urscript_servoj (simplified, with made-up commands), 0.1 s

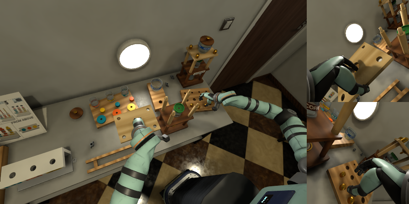R joints 41 60 -39 100 64 -79 72, 547 -306 160, -1 0 -100, 100 -9 -1, 39, tips 12 13 104, 20 65 105, 5 66 105. L joints 87 66 -67 100 96 -78 66, 564 183 357, 0 0 -100, -97 25 0, 28, tips 12 -10 104, 12 -64 105, 6 -37 53. Torso joints 289. Base. Camera 390 287 965, 37 -34 -87, -58 -81 7
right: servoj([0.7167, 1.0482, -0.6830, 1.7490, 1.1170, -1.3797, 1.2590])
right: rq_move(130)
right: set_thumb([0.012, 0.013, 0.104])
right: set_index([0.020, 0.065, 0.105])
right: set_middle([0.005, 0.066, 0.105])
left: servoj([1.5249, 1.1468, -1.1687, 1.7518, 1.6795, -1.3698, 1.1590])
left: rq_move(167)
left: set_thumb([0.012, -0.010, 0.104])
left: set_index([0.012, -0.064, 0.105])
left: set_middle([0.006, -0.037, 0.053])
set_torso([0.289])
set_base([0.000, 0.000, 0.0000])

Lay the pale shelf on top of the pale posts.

right: servoj([0.7158, 1.0491, -0.6824, 1.7499, 1.1171, -1.3786, 1.2586])
right: rq_move(129)
right: set_thumb([0.013, 0.013, 0.104])
left: servoj([1.5970, 1.0287, -1.1968, 1.7400, 1.6665, -1.4347, 1.2965])
left: rq_move(214)
left: set_thumb([0.014, -0.032, 0.101])
left: set_index([0.015, -0.043, 0.100])
left: set_middle([0.006, -0.037, 0.054])
set_base([0.000, 0.000, -0.0003])
